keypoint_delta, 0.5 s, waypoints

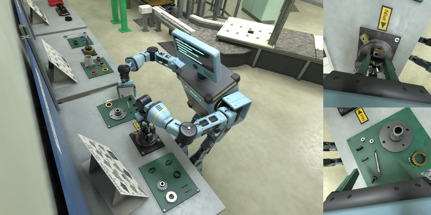R -215 1062 1223, 12 88 -46, -96 -1 -26, 110. L -61 1020 887, 1 100 -2, 86 0 51, 38. Base. Camera 1134, 3 69 72, 100 -5 0

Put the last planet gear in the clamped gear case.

R500500500 L500524501467501482532501520 B500500500
